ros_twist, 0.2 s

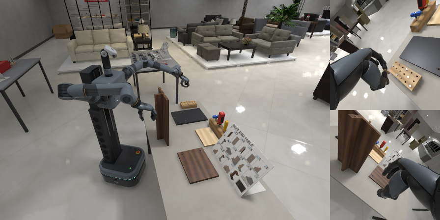R 497 -342 1157, 2 0 -100, 82 58 2, 45, tips 17 16 124, 26 78 124, 6 78 124, -15 78 121. L 614 549 961, -1 0 -100, -100 -7 1, 0, tips 17 -36 107, 25 -54 109, 6 -44 68, -13 -41 61. Base. Camera 831 -1157 1799, -21 80 -56, 97 25 -1

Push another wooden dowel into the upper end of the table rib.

right_twist: {linear: {x: 0.000, y: 0.000, z: 0.000}, angular: {x: 0.00, y: 0.00, z: 0.00}}
right_gripper: {position: 0.045}
right_thumb: {thumb_x: 0.000, thumb_y: 0.000, thumb_z: 0.000}
right_index: {index_x: 0.000, index_y: 0.000, index_z: 0.000}
right_middle: {middle_x: 0.000, middle_y: 0.000, middle_z: 0.000}
right_ring: {ring_x: 0.000, ring_y: 0.000, ring_z: 0.000}
left_twist: {linear: {x: -0.025, y: -0.078, z: 0.212}, angular: {x: 0.00, y: 0.00, z: 0.00}}
left_gripper: {position: 0.000}
left_thumb: {thumb_x: 0.000, thumb_y: -0.005, thumb_z: 0.000}
left_index: {index_x: 0.000, index_y: 0.007, index_z: 0.000}
left_middle: {middle_x: 0.000, middle_y: 0.000, middle_z: -0.005}
left_ring: {ring_x: 0.000, ring_y: -0.005, ring_z: -0.006}
cmd_vel: {linear: {x: 0.000, y: 0.000}, angular: {z: 0.00}}
